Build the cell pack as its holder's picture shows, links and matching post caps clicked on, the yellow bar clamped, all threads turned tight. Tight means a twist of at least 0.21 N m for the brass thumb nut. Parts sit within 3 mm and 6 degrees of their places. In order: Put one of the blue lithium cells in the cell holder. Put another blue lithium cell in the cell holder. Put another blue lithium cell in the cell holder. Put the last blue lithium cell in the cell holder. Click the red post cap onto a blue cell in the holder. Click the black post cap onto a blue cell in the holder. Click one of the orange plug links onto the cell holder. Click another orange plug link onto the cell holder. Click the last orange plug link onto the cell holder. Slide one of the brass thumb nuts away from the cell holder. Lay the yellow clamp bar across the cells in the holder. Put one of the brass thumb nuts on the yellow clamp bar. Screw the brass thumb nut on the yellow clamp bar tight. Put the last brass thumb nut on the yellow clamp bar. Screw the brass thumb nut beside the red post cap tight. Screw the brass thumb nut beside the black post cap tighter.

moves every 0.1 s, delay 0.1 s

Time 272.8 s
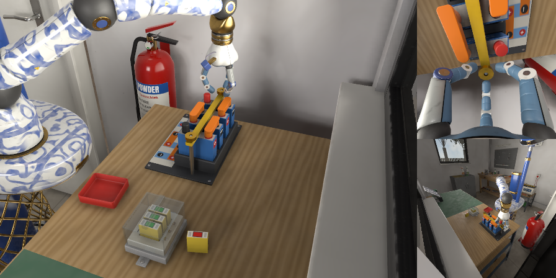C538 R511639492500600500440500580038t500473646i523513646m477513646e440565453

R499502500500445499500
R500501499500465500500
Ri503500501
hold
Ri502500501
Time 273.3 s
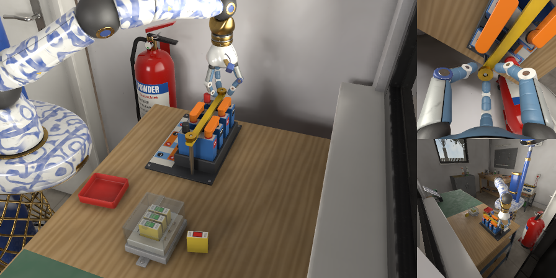C538 R510639492500600500404500529037t500473646i522513646m477513646e442568449

Rt500502500i500499501m502499500
R500500500500502500500t500508500i494497500m507497500
R500500500500503500500t500502500i498500500m502499500
R500500500500505500500t500507498i490495496m510495496
R500499500500507500500t500513494i482490491m518490491
R500499500500514500500t500519491i477486486m523487486
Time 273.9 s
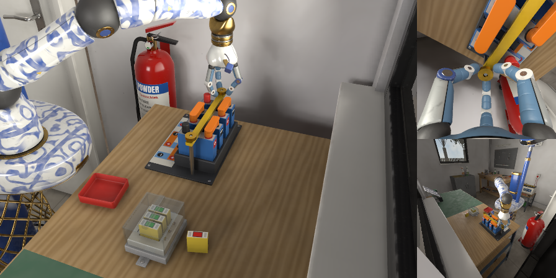C538 R510640492500600500406500533028t500477646i519511646m481511646e442568450

R500499500500522500500t500515494i483490491m518489490
R500499499500536500500t500511495i487493493m513490493
R500499499501549500500
R500499499501555500500t500512495i486492493m514489492
R500499499500556500500t500514494i483490491m517487490
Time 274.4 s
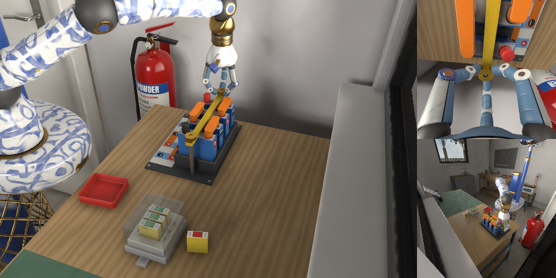C538 R510640492500600500436500577022t500480645i516509645m484511645e441566452

R500499499500557501500t500515493i481489489m519486488
R500499499500557501500t500516492i480488488m520485487
R500499498500556500500
R500499498500557500500
R500499498500557500500
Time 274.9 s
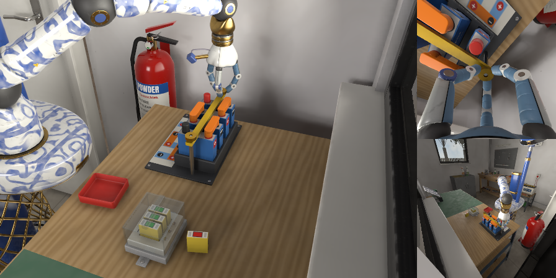C538 R511640493500600500533500594022t500481645i515510645m484511645e438564457

R500499498500557501500
R500499498501556500500m519484487
R500499498501555500500
R499499498500545500500
R499499498500534501500i479488487m518483487
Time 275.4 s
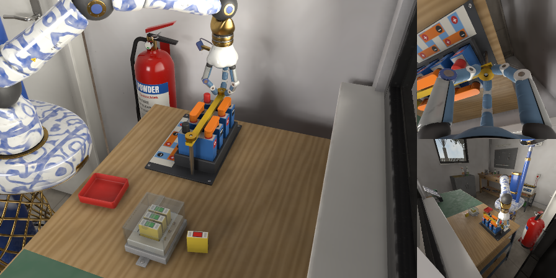C538 R511640492500600501598500519022t500480645i516509645m485511645e437562461

R499499498500529501500e500500501
R499499498500528500500
R499499498500528500500i478490487m516483488
R499499499500528500500
R499499499500528500500
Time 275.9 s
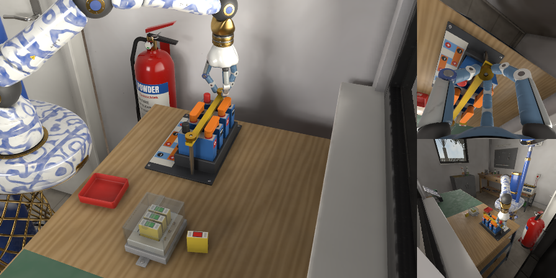C538 R511640492500600501593500463022t500480645i517508645m486511645e436562463

R499499499500528500500
R499499499500528501500m515482488
R499499499500529501500
R499499499500529500500
R499499500500527500500i476493487m514481488
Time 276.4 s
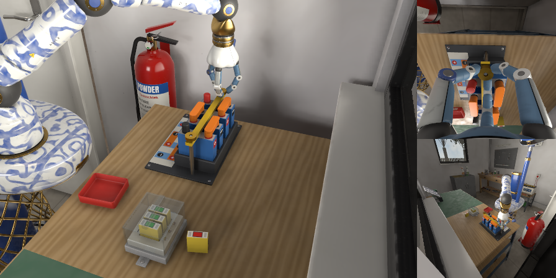C538 R511640492499600500562501422022t500479646i517507645m486511645e435562466

R500499500500521500500
R500499500500514500500m512479488
R500500500500498500500
R500500500500493500500
Ri476494487m512479488
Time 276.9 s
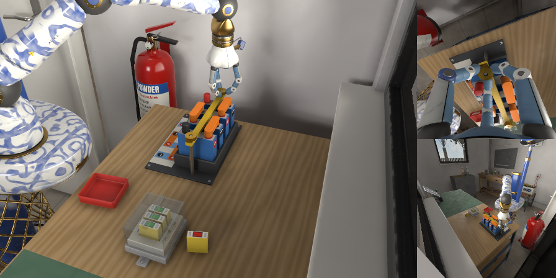C538 R511640492500600500539500408022t500479646i517507645m486511645e435561467

hold
hold
R499499500500498500500t500513494i483494491m512486491
R499499501499495500500t500505499i494498498m503494498
R499499501499492500500t500499500i501500500m499500500
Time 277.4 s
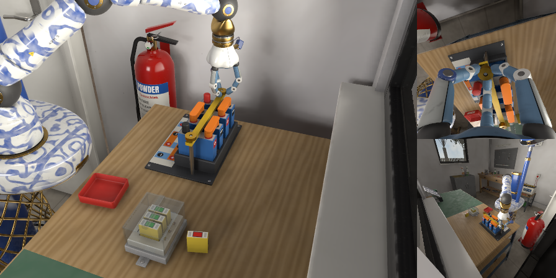C538 R511640492500600500544500410022t500479646i517508645m486511645e435561467

R499499501500489500500t500499500i501500500m499500500
R500499500500485500500t500498500i501500500m499500500
R500498500500483500500t500498500i501500500m498500500
R500499500500484500500t500496499i503501499m497502499
R499500500500486500500t500497499
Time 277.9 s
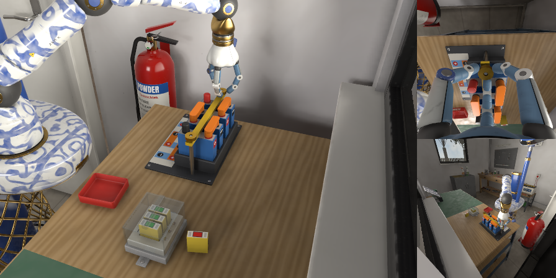C538 R511639492500600500565500424028t500476646i519510646m483512646e435561466

R499501500500491500500t500499500
Ri502501501m497501501
Rt500499501i503502501m496501501
Rm496501502
Rt500501501i499501501m499499501
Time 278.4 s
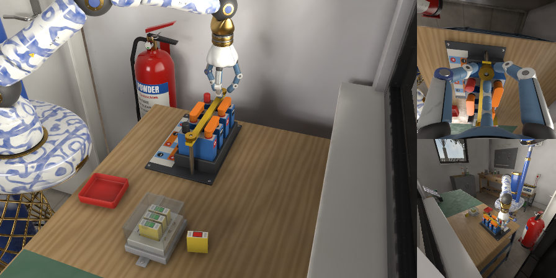C538 R511639492500600500573500431035t500474646i523512646m479514645e435561466

R500500500500501500500t500507501i493497501m505496501
R500500500500502500500t500502500i498500500m502498500
R500500500500504500500t500509496i488494495m512493495
R500499500500505500500t500501500i499500500m503498500
R500499500500507500500t500499501i501501501m502498501
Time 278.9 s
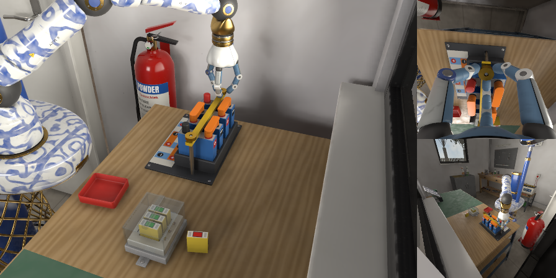C538 R511640492500600500569500428025t500478646i519510646m483510645e435562466

R500499500500509500500t500506498i492496497m506496498
R500500500500512500500t500513494i483491491m514491492
R500500500500515500500t500509496i489494494m510494494
R500499500500516500500t500510496i488493494m511492493
R500499500500516500500t500512495i485493493m513490492
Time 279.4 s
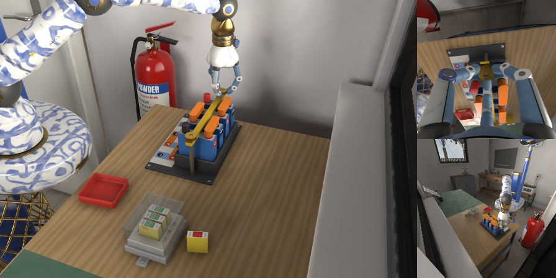C538 R511640492500600500553500415023t500479646i518509645m485511645e435561467

R500499500500513500500t500514493i482492490m515487490
R500499500500511500500t500516492i479492488m516485488
R500499500500510500500t500518491i476492486m517482486
R500499500500509499500t500519491i474492486m517481486
R501499500500506499500m516480486
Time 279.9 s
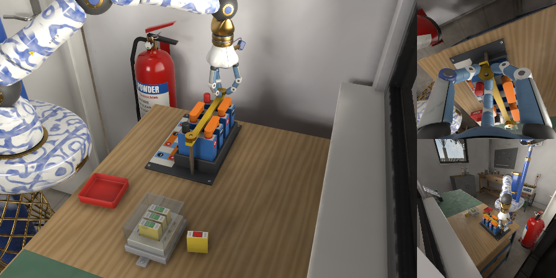C538 R511640492499600500534500406022t500480646i518507645m488513645e435561468

R501499500500504500500i474493486
R501499500500504500500i474494486m515478486
R500499500500504500500
R500499500500504500500
R501499500500504500500t500519490i473495486m514476486
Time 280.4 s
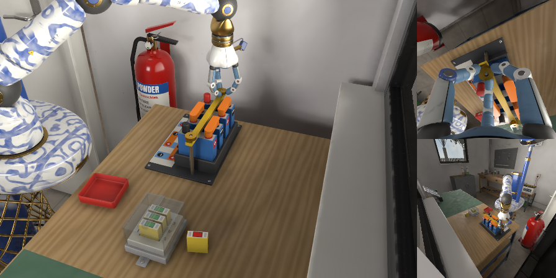C538 R511640492500600500527500404022t500480646i518507645m488513645e434561468

R501499500500504500500
R501499500500504500500
R500499500500504500500i474496486m514475485
R500499500500504500500
R500499500500504500500i474496486m513474485
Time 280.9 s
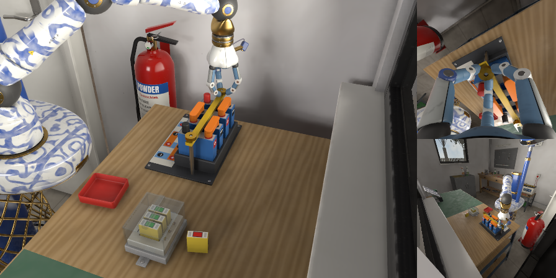C538 R511640492499600500522500402022t500480646i517508645m488512645e434561468

R500499500500504500500
R500499500500504499500
R500500500500500500500
Ri475495487m513473485
hold
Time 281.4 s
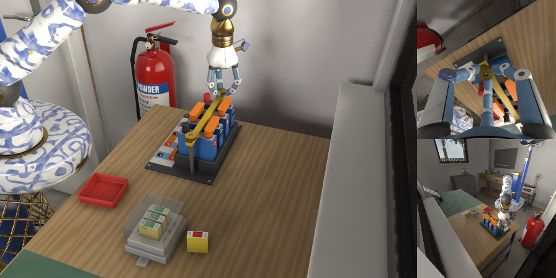C538 R511640492500600500521500402022t500479646i516509645m487512645e434561468

hold
hold
R500499500500496500500t501518491i481492489m514477486
R500499500500490500500t500508496i490498496m507491495
R500499500500485500500t500499500i501500500m500501500
R499498500500484500500m499501500
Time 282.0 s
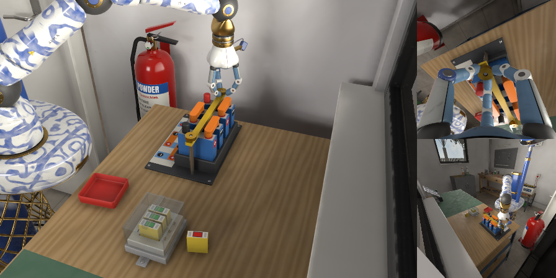C538 R511640492499600500531501405022t500478646i515510645m486511645e435561468

R499493500500489500500t500499500i502500500m499501500
R499487499500493500500t500498500i502500500m499501500
R497482494500490499500t500496500i503501500m497502500
R495481489500482498500t500495501i506503501m493503501
R493482483500472496500i506503501m492502501
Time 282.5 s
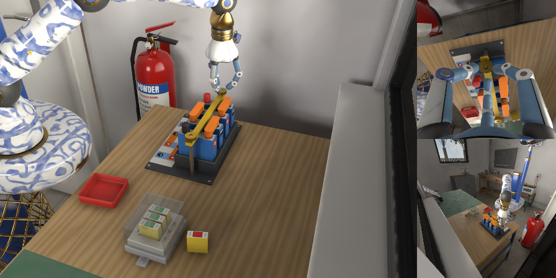C538 R510634490500600500552500415030t500474646i519512645m483513645e433559466

R491486479499464494500
R489490475498459491500t500499500i503501501m496500501
R489492474497456489500
R489494474495455488500
R489495474493456487500m499500500
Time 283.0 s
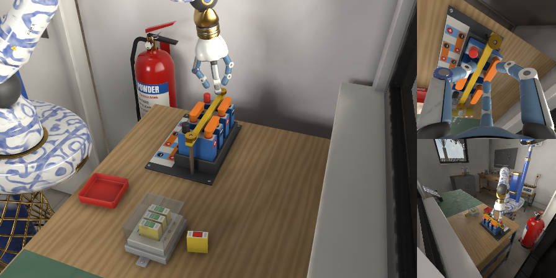C538 R506628478515599503594487469040t500472647i524514647m476514647e422546456

R489496474491457486500
R488496474489457487500
R489497475486458491500
R490499475484458495500
R491500475485459501500
